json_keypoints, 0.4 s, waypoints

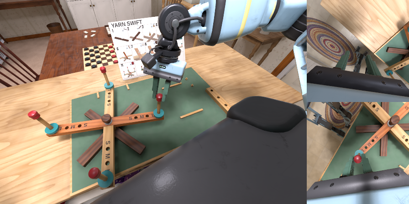R 405 -195 998, -17 24 -96, 79 61 1, 22. L 339 336 1024, 0 -1 -100, 34 -94 1, 49. Base. Head -30 51. Camera 176 -38 1311, 54 -32 -78, -51 -86 0
{"right": {"points": [425.2, -224.0, 1113.1, 387.8, -208.3, 998.2, 421.3, -182.7, 998.5]}, "left": {"points": [338.7, 337.2, 1144.1, 351.0, 303.7, 1024.4, 327.2, 368.6, 1023.8]}, "base": [0.0, 0.0, 0.000], "head": [-0.530, 0.896]}

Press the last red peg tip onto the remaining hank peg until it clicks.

{"right": {"points": [425.0, -224.3, 1098.5, 391.4, -205.6, 983.7, 417.3, -185.8, 983.9]}, "left": {"points": [339.1, 337.0, 1143.1, 351.2, 303.6, 1023.4, 327.4, 368.5, 1022.8]}, "base": [0.0, 0.1, 0.000]}
